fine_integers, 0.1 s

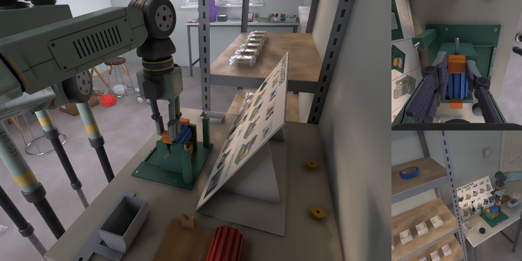R 520 -4 144, 0 0 -100, -100 1 0, 25. Base. Camera 753 -410 435, -30 78 -54, 94 33 -5
51963,-356,14371,-22127,22271,-12,2516,0,0,0

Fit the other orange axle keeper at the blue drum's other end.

51965,-356,14169,-22132,22270,-13,1756,7,-1,0
